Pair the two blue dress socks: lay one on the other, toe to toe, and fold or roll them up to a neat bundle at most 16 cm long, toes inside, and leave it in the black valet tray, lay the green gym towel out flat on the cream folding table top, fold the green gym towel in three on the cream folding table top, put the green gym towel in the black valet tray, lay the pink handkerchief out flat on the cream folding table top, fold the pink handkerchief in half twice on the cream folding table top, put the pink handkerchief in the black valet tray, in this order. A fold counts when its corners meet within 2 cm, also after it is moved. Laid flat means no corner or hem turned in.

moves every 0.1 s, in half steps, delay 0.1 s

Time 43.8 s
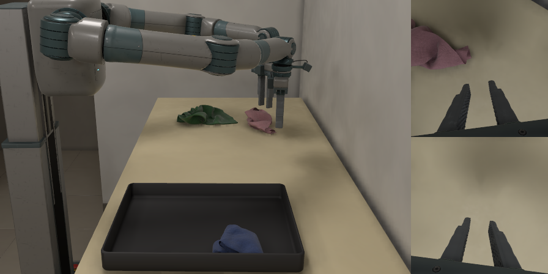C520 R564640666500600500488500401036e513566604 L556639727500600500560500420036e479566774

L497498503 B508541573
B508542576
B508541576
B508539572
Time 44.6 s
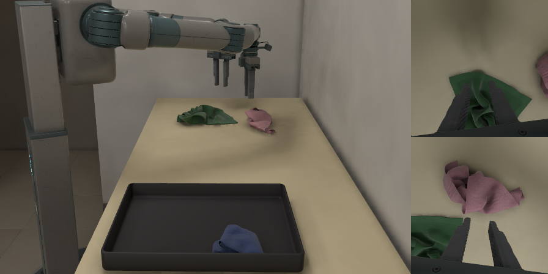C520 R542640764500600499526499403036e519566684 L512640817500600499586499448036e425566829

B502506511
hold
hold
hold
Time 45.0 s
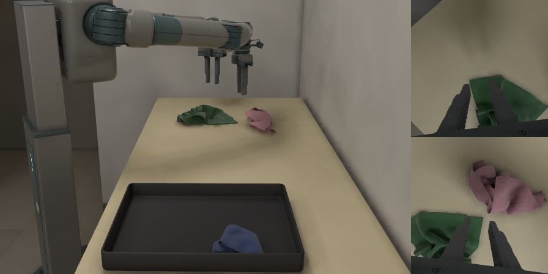C520 R539640771500600499529499404036e519566688 L507639823500600500587500451036e422566832

hold
hold
hold
hold
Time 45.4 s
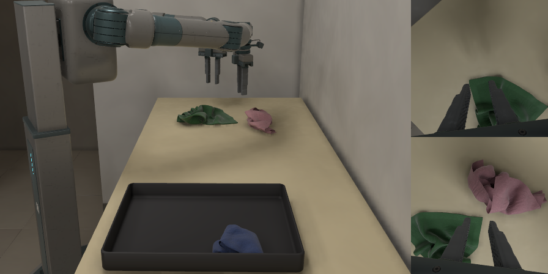C520 R538640771500600499529499404036e518566688 L507639823500600500587500451036e421566832

hold
hold
hold
hold
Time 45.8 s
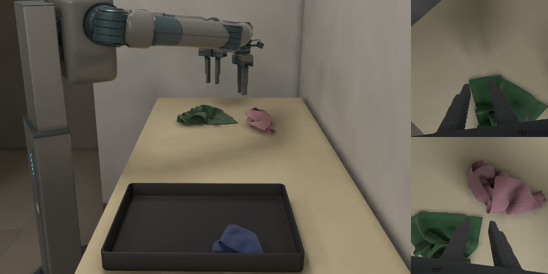C520 R539640771500600499529499404036e518566688 L507639823500600500587500451036e422566832

R495510497 L497510497
R491526496 L494526493
R482554497 L488554489
R475578499 L483580486
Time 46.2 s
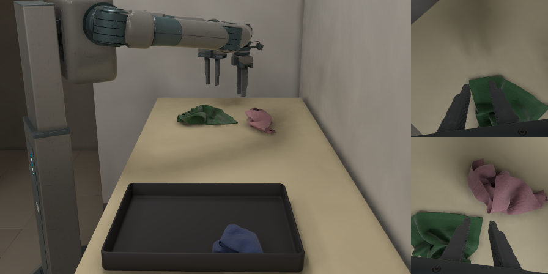C520 R538643771500600500529500404036e518568688 L506643823500600500587500451036e421568832

R469598501 L481598485
R470604503502498499500 L479604485
R473596501 L483594486e499546488
R480582497 L488582489
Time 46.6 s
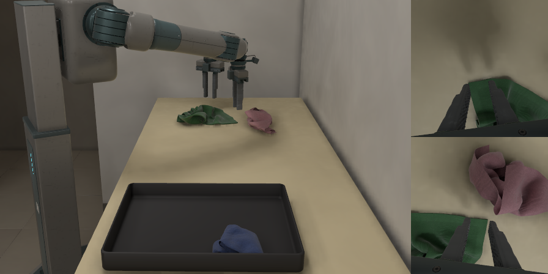C520 R533658772500600500529500404036e516575689 L504658821500600500587500451036e420575831

R487562498 L494562493
R495546497 L494548495
R498532499 L498530499
R499520496 L499520496
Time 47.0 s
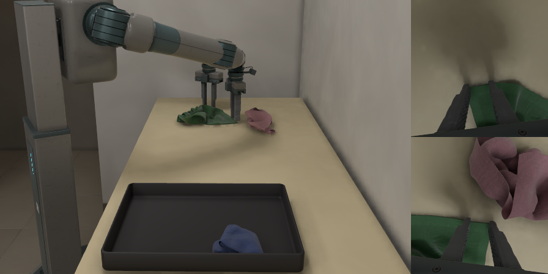C520 R532670772500600500530500405036e512583690 L502670820500600500587500451036e420582829

R499510496
R499504496
L499506498
hold
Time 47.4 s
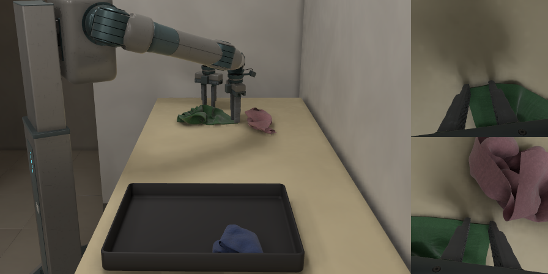C520 R532671772500600500530500405036e512583691 L502671820500600500587499451036e420582829

hold
R498504501500500500492 L503506495500500500492
R497504503 L505506494
R495504506500500500492 L508506493
R494502508 L508504491502500501492
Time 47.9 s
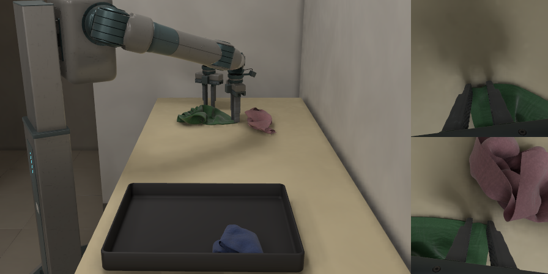C520 R531671772500600500530500405020e511583692 L503671820500600499587499451028e420583828

R494504508500500500492 L510506491
R494504508 L508506491502500499492
R496504507500500500495 L508506491500500500500
R496502507 L507506494500500500495
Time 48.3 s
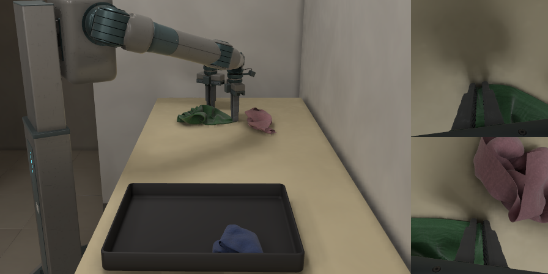C520 R531671774500600500530500405006e510583693 L505671819500600500587500451012e422583827

L507506494
hold
hold
R498504499
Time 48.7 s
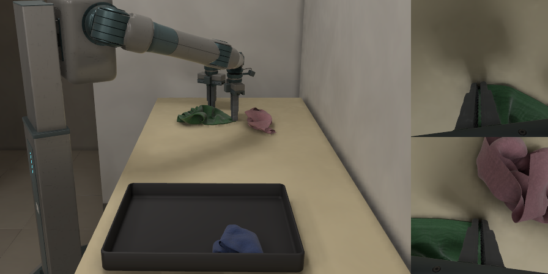C520 R531671775500600500530500405006e509583694 L506671818500600500587500451006e423583827

hold
R498502499 L499504496
R494494495 L496496493
R491482492 L493484490
R487458483 L489460482500502500500
R483432476500498500500 L483434476500504500500
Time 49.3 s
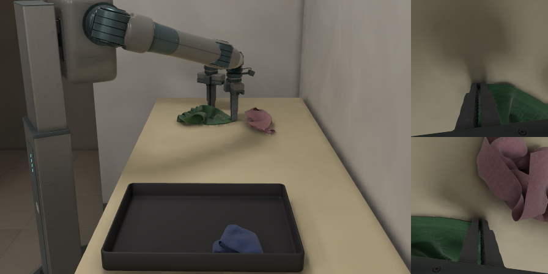C520 R530669774500600500530500405005e511582692 L505669817500600500587500451005e422582828

R478410467 L477410469500506500500e485456521
R472400462 L471398465500508500500e484450523
R469392457500498500500 L470392461500508500500e483450521
R465392452 L464392454500508500500e485454519
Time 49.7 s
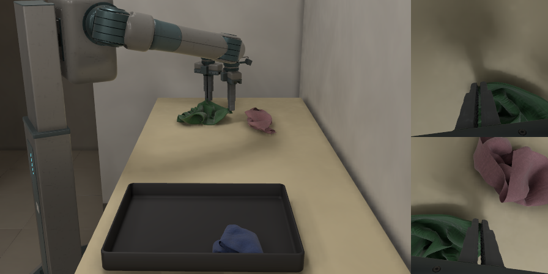C520 R526653769501600500531500405005e519574684 L501653812501600500585500448005e418574832

R459390443499496502500 L460390447500510500500e484454517
R452390435499496502500 L453390439501512502500e484448517
R448390430499494502500 L449388433499514502500
R446390428 L447390432499514502500
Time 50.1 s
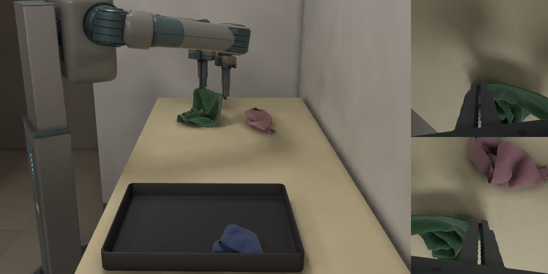C520 R518635759501600501533500406005e526565674 L493635803501600501582500442005e414565836

R447390426498494501500 L446390430499514502500
R445390426 L444390429499514502500
R445390426499494502500 L444390429499514502500
R445390426499496502500 L446390428499516502500
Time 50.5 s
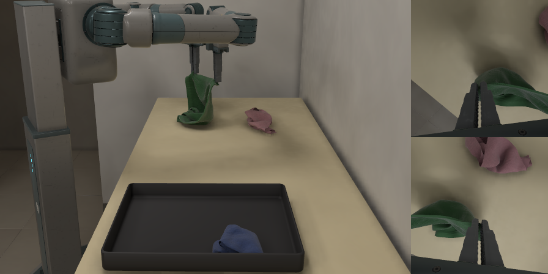C520 R509617747501600501536500407005e530555664 L484616792501600500577500436005e413557837

R445392424499496502500 L445392426498516501500
R442396423498496501500 L443396425500516500500e511440495
R439404418498494501500e507422452 L439404420501516502500
R433410413499494502500e504418449 L434412415501518502500
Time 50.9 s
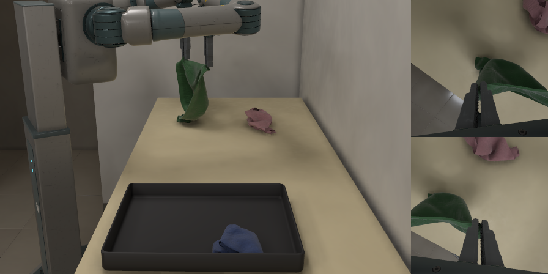C520 R500599734501600501538500408005e532544657 L475599780501600501570500429005e414547837

R429420406499494502500e503426445 L430420408499518502500e522434483
R425426401499494502500 L428426404499520502500e518422484
R423430400499492502500 L426430403499520502500e526422476
R423430400499492502500 L426430403499520502500e530426473
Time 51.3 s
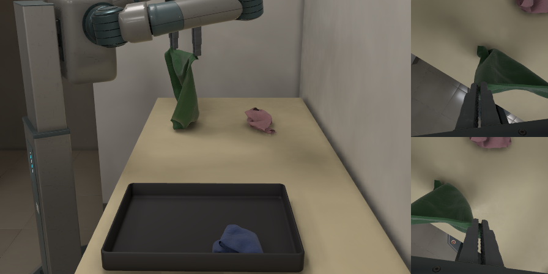C520 R488586718501600501542500409005e532532647 L463587765501600501562500422005e417534834

R423432400499492502500 L423432401499520502500
R425434401 L426432403499520502500
R430438408498494501500 L430438408499518502500
R437444418 L437444418499516502500
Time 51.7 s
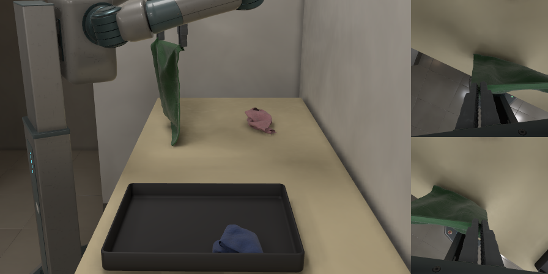C520 R476575702501600501545501411005e531523639 L451575749501600501553501415005e423522827

R451456439497496503500e488458472 L451458437499512502500
R465468458497496503500 L466470456498510501500
R479482479 L483482476
hold
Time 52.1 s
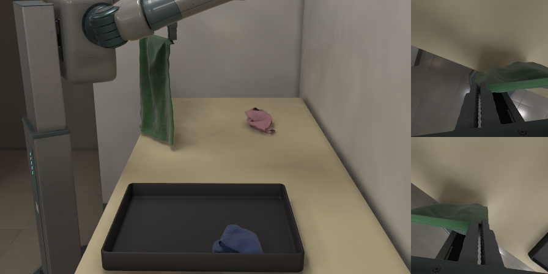C520 R470569693500600500547500412005e529516635 L444570740501600501547500412005e427514822

L497496497
R498498499
hold
hold
